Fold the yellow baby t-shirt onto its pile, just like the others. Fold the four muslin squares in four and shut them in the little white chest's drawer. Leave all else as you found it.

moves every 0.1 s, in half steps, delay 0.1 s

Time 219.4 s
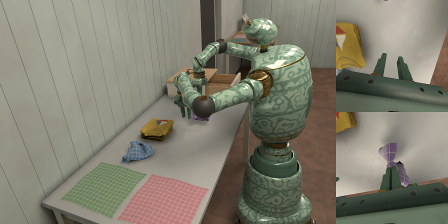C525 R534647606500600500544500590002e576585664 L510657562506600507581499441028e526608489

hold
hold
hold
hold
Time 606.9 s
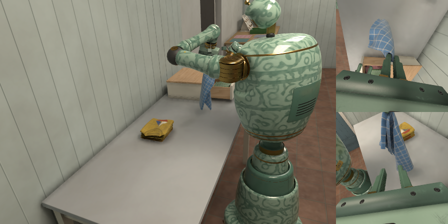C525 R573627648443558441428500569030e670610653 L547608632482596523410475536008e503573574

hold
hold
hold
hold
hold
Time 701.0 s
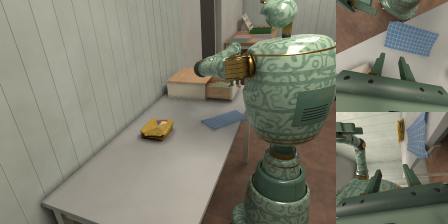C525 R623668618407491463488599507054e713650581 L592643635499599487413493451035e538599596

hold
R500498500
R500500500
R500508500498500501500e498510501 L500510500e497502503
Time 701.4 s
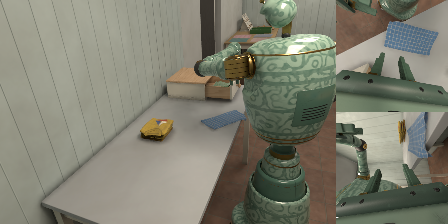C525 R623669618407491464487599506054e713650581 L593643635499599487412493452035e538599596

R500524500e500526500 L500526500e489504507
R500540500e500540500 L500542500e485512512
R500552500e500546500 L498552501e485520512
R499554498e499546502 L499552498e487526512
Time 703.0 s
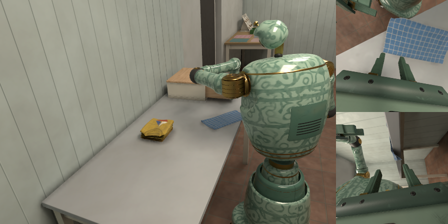C525 R623692618407490464487599506054e715674582 L592667635500599488412494452035e532611603

R499506496501500502500
R495512495504500507497
R490518494505500511500
R488518495506500513500
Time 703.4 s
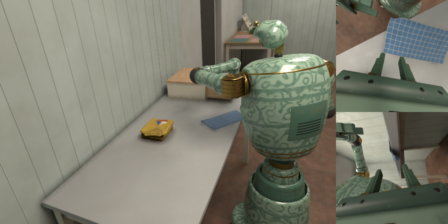C525 R622694617408487463483598508051e712676582 L593667635500599488412494452035e532611603

R485518492506500515500
R480518489509500518494e455516494
R476510488509500518500e446518486
R474502486509500518500e444518484
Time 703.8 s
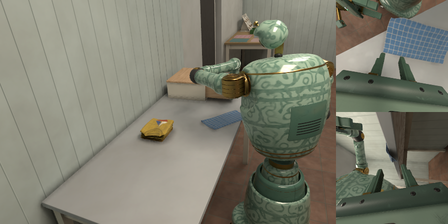C525 R618697615410478462471595514045e703679581 L593667635500599488412494452035e532611603

R473498485509500518500e451514488
R471498485509500516496
R472496487506500513500
R474496486505500511500
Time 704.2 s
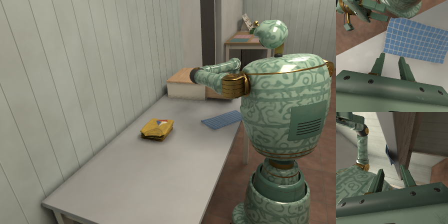C525 R612697612414468461459589520041e694681579 L592667635500599488412494452035e532611603

R478494489505500509500
R483494490504500505500
R490496492
R495498497501500502500
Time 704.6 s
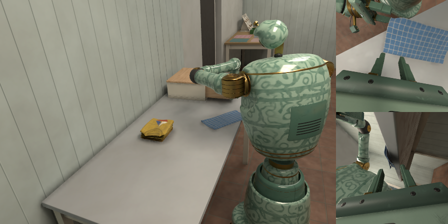C525 R609696611415466460456587521041e691681579 L592667635500599488412494452035e532611603

hold
hold
R499494498500500500496
R498490499499500498490
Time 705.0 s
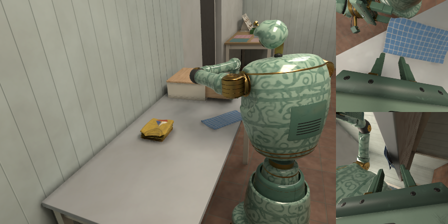C525 R608696611415466460455587521038e691682579 L592667635500599488412494452035e532611603

R496488501498500494500
R494488502495500489493
R494490502494500485500
R494492502493500483493
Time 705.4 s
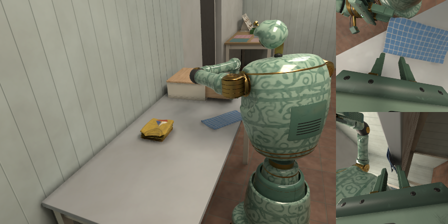C525 R607693611412472461463591518017e693681578 L592667635500599488412494452035e532611603

R494492502491500482500
R492494502490502480495
R492496502490502480500
R494498500491500484500
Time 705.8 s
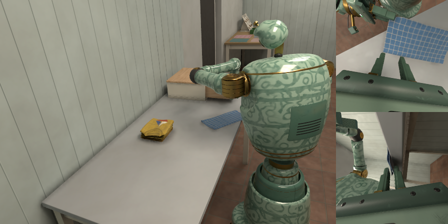C525 R606692612409481463475596513012e697681577 L592667635500599488412494452035e532611603

R498498499495500491500
R500498500
hold
hold
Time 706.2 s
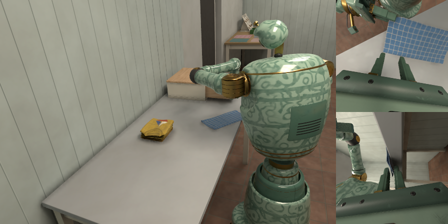C525 R605692612408484464479597511012e698681577 L593667635500599488412494452035e532611603

R500502500499500498497 L499510502
R498504501499498496488 L497522505
R498504501497498497500 L499538502
R498502501497500497500 L500548500
R499500498 L500554500
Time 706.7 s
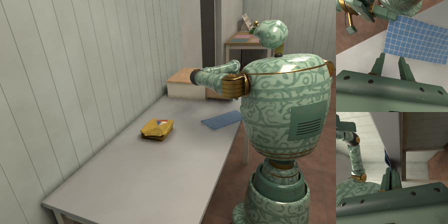C525 R605693612408485463481598509002e698681577 L592674636499599487412493452035e532616603

L500554500
L500552500
L500544500
L500532500
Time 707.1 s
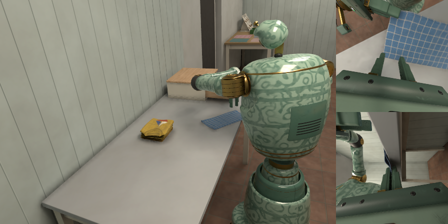C525 R605693612408485463481598509002e698681577 L592684636499599487412493452035e533624602

L500522500
L499512498
L499504498
hold
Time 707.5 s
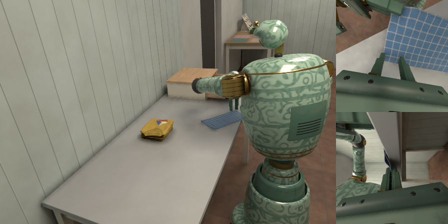C525 R605693612408485463481598509002e698681577 L592688636499599487412493452035e534626601

hold
L500504500
L499514502
L497518503
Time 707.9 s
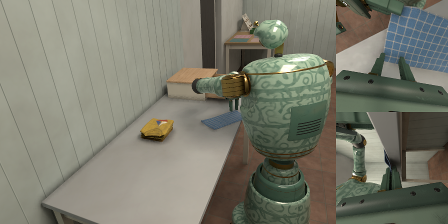C525 R605693612408485463481598509002e698681577 L592690636499599487412493452035e534627601

L498514501
L499508498
L499506498
hold
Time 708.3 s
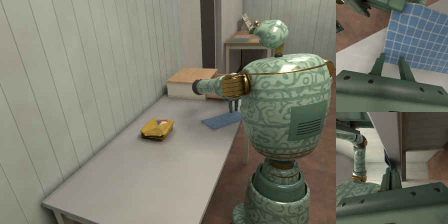C525 R605693612408485463481598509002e698681577 L592691636499599488412494452035e534628600

hold
hold
L499504498
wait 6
L498504499500500500495
L495504497
L495504495499500502496
L495504495
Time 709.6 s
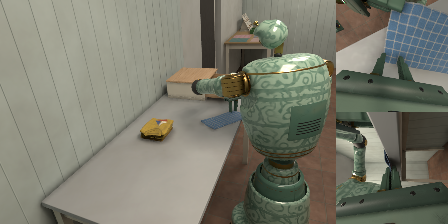C525 R605693612408485463481598509002e698681577 L591691636500599488412494452026e533628600

L495504495499500502495
L492504494
L492504494499500502496
L495504495497500503500
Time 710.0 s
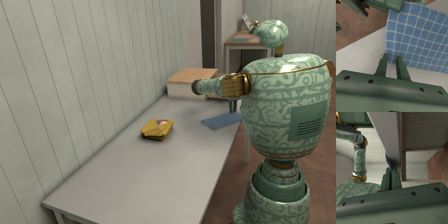C525 R605693612408485463481598509002e698681577 L590691635499599488412493452018e533628600

L495504495497500503495
L495506495497500503500
L495504495499500502493
L497504497499500502493
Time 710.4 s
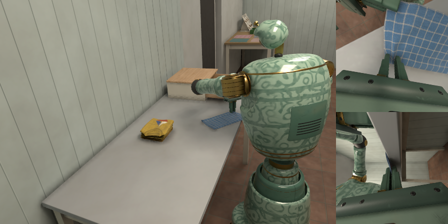C525 R605693612408485463481598509002e698681577 L589691635497599486413491452006e533627600

L498504499
hold
L498506499
hold
L498504499
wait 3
L498506499
hold
hold
L498504499
hold
hold
L498506499
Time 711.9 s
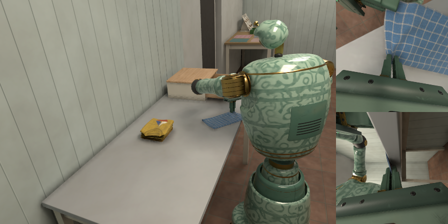C525 R605693612408485463481598509002e698681577 L589691634497599486413490452006e533627600

hold
hold
L498504499
hold
hold
hold
L498506499
hold
hold
hold
L498504499
hold
hold
hold
L498506499
hold
hold
hold
L498504499
hold
hold
hold
L498506499
hold
hold
hold
L498504499
hold
hold
hold
L498506499
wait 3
L498504499
hold
hold
R500496500502500493500 L498502499
R498492501507500488500 L498498499
R498488501511500480500 L499492498500498500500
R501486502512500476500 L499486498
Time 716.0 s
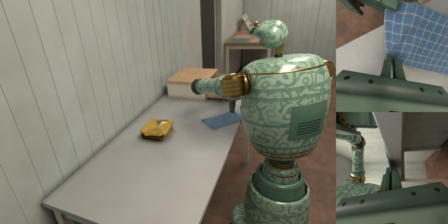C525 R604692612407495463489599513002e701680578 L589691634497599486413490452006e533627600

R500484500512500476500 L499484498500498500500
R498486501511500478500 L499486498500498500495
R499486502511500478500 L499488498500498500500
R499486502511500478500 L499488498500498500500
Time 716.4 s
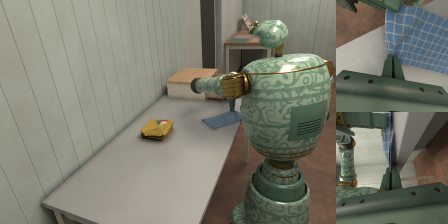C525 R604689612408511463504598520002e706678581 L589688634497599486413491451002e532625600

R498486501511500478500 L499488496500498500500
R498484501512500476500 L499486496500496500500
R500484500514500475500 L498486499
R498484501514500475500 L498486501
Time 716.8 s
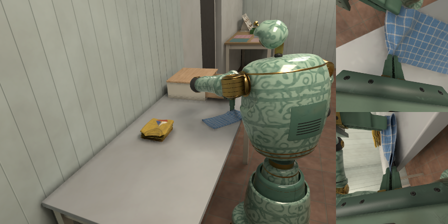C525 R604686613412533465523593529002e710675588 L588685634497599486415491449002e531623601

R498486501512500476500e499488534 L498486499500498500500
R498486501512500476500 L498486499
R499486498512500476500 L498486499499498498500
R500484500513500478500 L498486501501498498500
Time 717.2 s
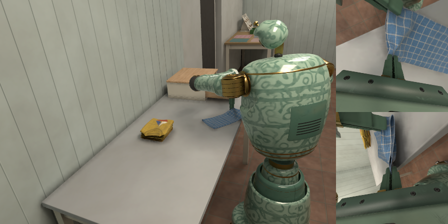C525 R604683613418548469537586536002e709672595 L588683634498599486415491448002e530621601

R498478501512498476500 L496480499502496499500
R496476499512498476500 L496478499500496500500
R498482499508498485500 L496484499
hold
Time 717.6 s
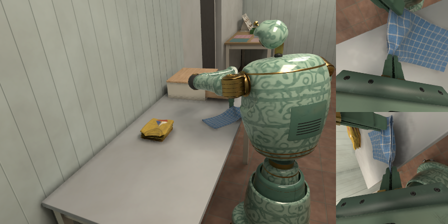C525 R603679613428564473550574544002e707668605 L587679634499599486416492446002e529618600

hold
R500500500
R500498500501500498500
R498492501504500493500 L499492498
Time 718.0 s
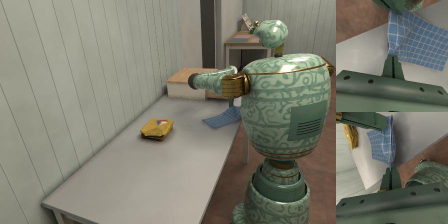C525 R603679613429565473551574544002e707667605 L587679634499599486416492446002e529618600

R498486501507500488500 L499486498502498499500
R498484499508500485500 L498482499
R498482499508498485500 L498482499499496498500
R498480501510498483500 L496480499499496498500
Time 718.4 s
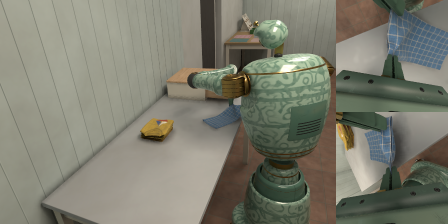C525 R603675614436574477558565549002e703664612 L587675634500599487417493444002e527616600

R498480501512500482500 L496478501
R496478501511500480500 L496478499502498499500
R496478501511498480500 L496478499502496499500
R496478501513498478500e458460544 L494478500
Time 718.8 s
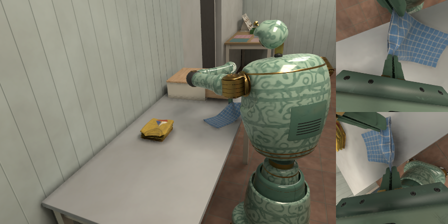C525 R602671614446582483565554553002e697656622 L586671634501599488418494443002e526613600

R496476501515498477500 L494478500499496498500
R494470500513498478500 L494474500499494498500
R492464502513496480500 L490466501499494498500
R492456502512494482500 L487458499500494500500
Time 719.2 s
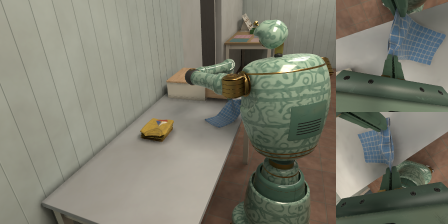C525 R601665615460591491572537559002e687645631 L584665634502599488420494440002e524609599

R490450503510494483500 L485454500502492499500
R488448503510494485500 L485452500501492498500
R487448506510494485500e453426525 L484452500499492498500
R486448504510494485500e453426519 L484452500499492498500
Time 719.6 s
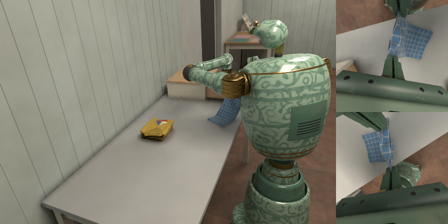C525 R598655616471596496573524564002e678629639 L581655634504599488424496436002e521603597

R486448504512494484500e454422514 L484452502501492498500
R486448504513494486500 L482452501502492499500
R485448504511494487500 L482452501500492500500
R485450506509494487500 L484452500499494498500
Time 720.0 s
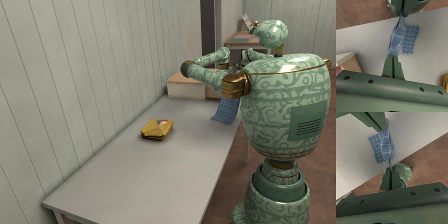C525 R595642617483598504571510569002e669612641 L577644635506599489428497431002e519596595

R485450506508494492500 L482454503499494498500
R485452504507494494500 L482454503502492499500
R486452504505494496500e479460493 L484456502502492499500
R487454506503494497500 L484458500499494498500
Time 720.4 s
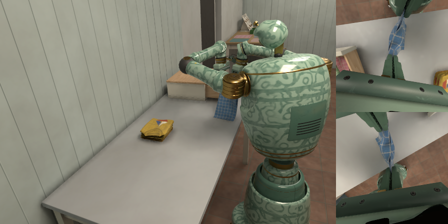C525 R592633618487599507569504572002e663600640 L574636636508599491431499428002e517590592

R487458506501494498500 L482460501499494498500
R485460504501494498500 L484462502500494500500
R486460504504494499500 L484464502502494499500
R488462503504494499500 L486466502502494499500
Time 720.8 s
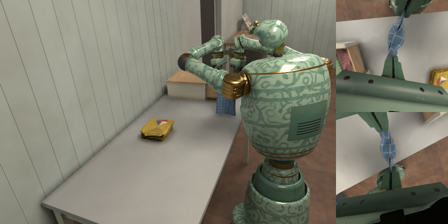C525 R589625620488599508566502575002e660593638 L570628636509599491434499425002e516585590

R488466503503494497500 L485468500499494498500
R488468503e483480490 L488470501499494498500
R490472503502496499500 L490474501
R494482502 L494484500
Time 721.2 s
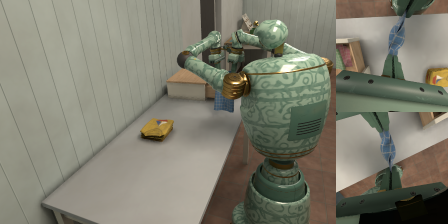C525 R587618621490599509563500577002e657588636 L567622637511599491437500423002e515582588

hold
hold
hold
hold
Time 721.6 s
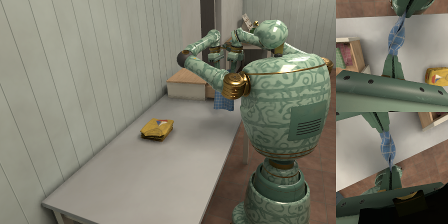C525 R586618621489599509563500578002e657588636 L567621637511599491437500423002e515581587

hold
hold
R502496499e503482497 L500496500
R501486498e518442489 L499484498e501488498
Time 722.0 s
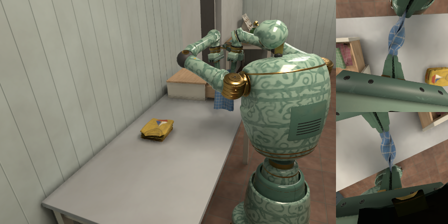C525 R586617621490599509563499578002e657587636 L567621637511599491437500423002e515581587

R501470496e525406477 L501468496502498501500e504472493
R503452495502500499500e525392468 L503452495e509458489
R503442495e520396466 L503444495e512452491
R501444498e514410469 L500446500e512452492
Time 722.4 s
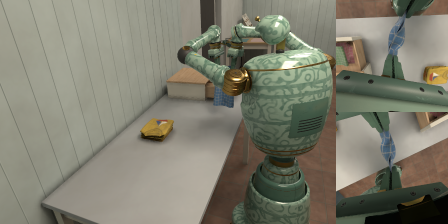C525 R587607620490599510563498578002e662566630 L567610636511599492437501422002e517574586

R500450500e511424472 L501450502e512452492
R500458500e507440479 L500458500e511460493
R500456500e507442479 L500456500e509458494
R500456500e505442480 L500456500e509458494
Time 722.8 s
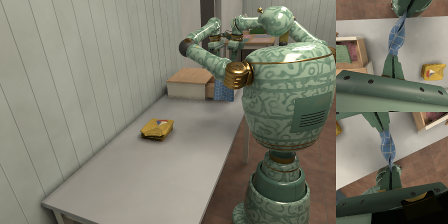C525 R586599620490599510563499578002e663551625 L567602636511599492437501422002e519564584

R500460500e505444480 L500460500500500500500e509460495
R500468500498500501500e504452484 L500468500e507468496
R501482502e504464491 L501482502e506480498
Re501482496 L501496502500500500500
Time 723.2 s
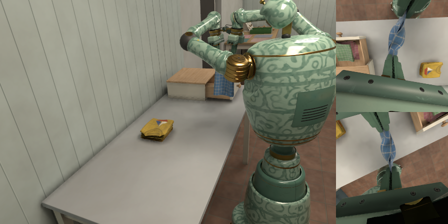C525 R586592621490599509563500578002e664541622 L567595636511599492437500422002e521557583

hold
hold
hold
hold
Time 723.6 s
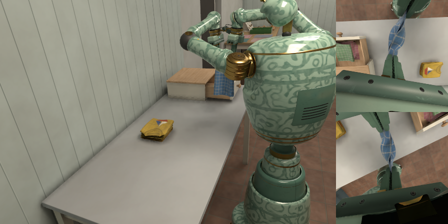C525 R586592621490599509563500578002e664541621 L567596637511599492437500422002e521557583

hold
hold
hold
hold
hold
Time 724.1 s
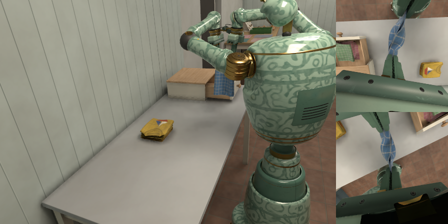C525 R586592621490599509563500578002e664541621 L567596637511599492437500422002e521557583

hold
hold
hold
hold
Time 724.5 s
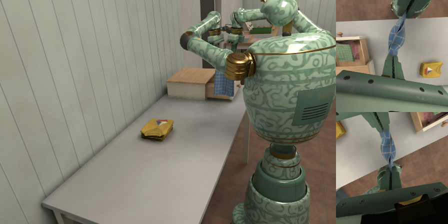C525 R586592621490599509563500578002e664541621 L567596637511599492437500422002e521557583

R499492498 L500492500
R499484498 L500484500
R501482498 L499482498
R502484499 L499484498
R500488500 L502488499
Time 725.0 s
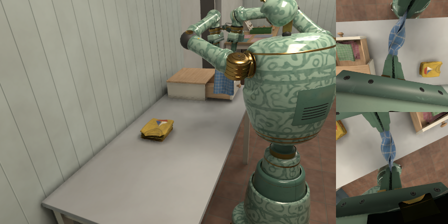C525 R586589621490599509563500578002e664539621 L567592637511599492437501422002e521555583

L502494499
hold
L499500498
hold
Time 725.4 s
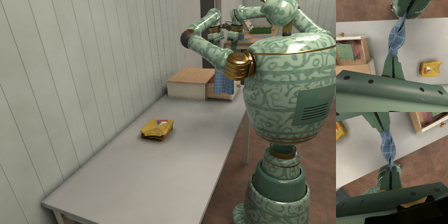C525 R586589621490599509563500578002e664539620 L567592637511599492437500422002e522555583

hold
hold
hold
B502499501
B504497502
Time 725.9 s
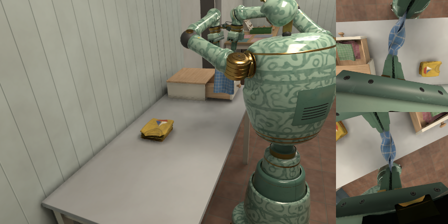C525 R586589621490599509563500578002e664539621 L567592637511599492437500422002e522555583

B506495502
B508493503
B510492504
B511490505
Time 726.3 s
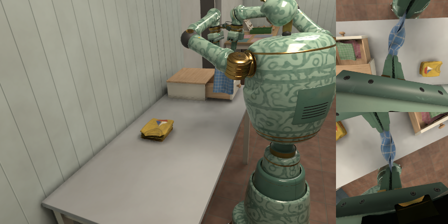C525 R587589624489599509563500578002e665539625 L567592639511599492438501422002e523555586

B513489506
B515487507
B517486507
B519484508
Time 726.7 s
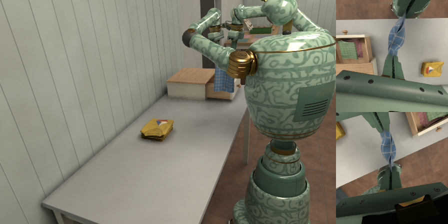C525 R589589631489599509561500579002e667539633 L569592646511599492439501421002e525555591

B520483508
B521482509
B523482509
B524481510
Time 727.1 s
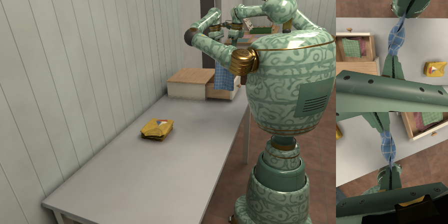C525 R591589640489599509559500581002e669539644 L571592655511599493441501419002e528555599

B525480510
B526478511
B526478511
B526478512
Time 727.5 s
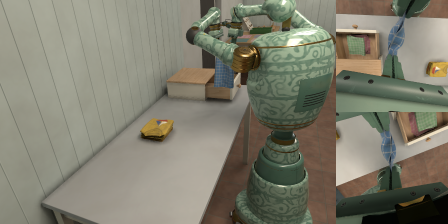C525 R593589652489599508556500583002e671539658 L572592666511599493444500417002e532555609

B527478512
B528477512
B528477511
B527477511
